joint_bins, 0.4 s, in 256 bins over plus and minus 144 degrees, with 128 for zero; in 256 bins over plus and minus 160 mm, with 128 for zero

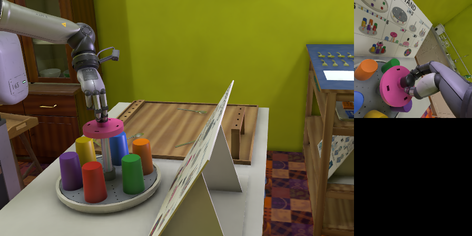R joints 145 38 37 112 -91 -80 113, 490 -212 1000, -1 -1 -100, 55 -83 0, 16, tips 8 24 104, 20 55 105, 5 51 105, -9 36 47. Torso joints 724. Base. Camera 897 -1038 1336, -23 90 -37, 97 23 -4

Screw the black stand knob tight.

128 128 128 128 128 128 128 2 129 128 127 128 128 128 128 128 128 128 128 128 128 128 128 128
